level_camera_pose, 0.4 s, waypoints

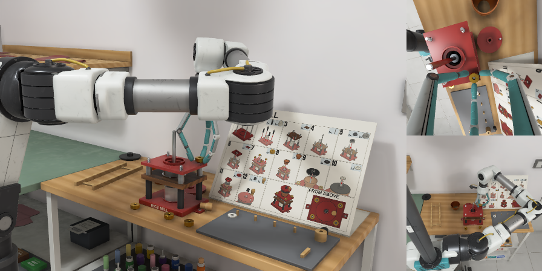R -2 331 1166, -5 100 0, 98 5 19, 31, tips 0 -22 199, 19 11 199, -19 11 199. Base. Camera 471, 1 22 97, 100 -2 0
R500583542495600500598505519031t500500500i500500500m500500500 B500500500

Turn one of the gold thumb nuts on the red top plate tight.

R500583542495600500531501595025t500503500i496498500m503498500
